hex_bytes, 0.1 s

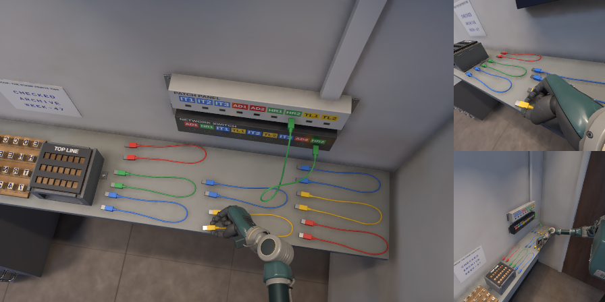R -33 1213 271, -71 71 -5, -7 1 100, 5, tips 15 29 125, 16 53 125, 6 44 68, -10 40 61, -21 40 55. Base. Camera 2076, 0 93 38, 100 0 0

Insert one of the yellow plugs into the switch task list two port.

800800800800800800FFF800800800800800800800800800800800800800800800800800800
